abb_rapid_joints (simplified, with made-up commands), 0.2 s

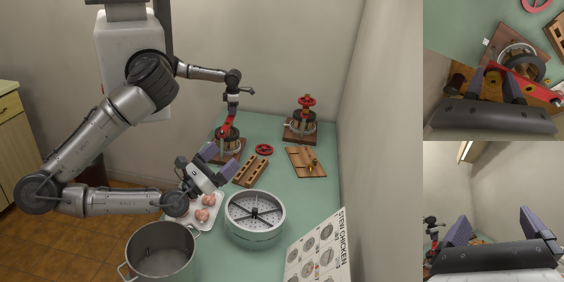R joints -59 10 25 139 -8 44 35, 199 -324 1256, 82 28 49, 28 -96 9, 94. L joints 23 51 -38 97 54 -87 17, 456 377 1012, 0 0 -100, -21 -98 0, 38. Torso joints 666. Base. Camera -6 -991 1757, 21 81 -54, 97 -25 0
T_ROB_R: MoveAbsJ [-58.9,10.1,25.1,139.2,-8.4,43.7,35.2], v10, fine, tool0;
T_ROB_R: g_MoveTo 94.0;
T_ROB_L: MoveAbsJ [23.2,50.9,-38.3,97.2,53.8,-86.9,16.8], v10, fine, tool0;
T_ROB_L: g_MoveTo 38.4;
Set_torso [665.9];
Set_base [0.0,0.0,0.0];

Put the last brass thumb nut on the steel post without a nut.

T_ROB_L: MoveAbsJ [24.6,52.7,-36.9,101.2,56.0,-90.6,18.8], v200, fine, tool0;
T_ROB_L: g_MoveTo 48.4;
Set_base [0.1,0.0,0.0];
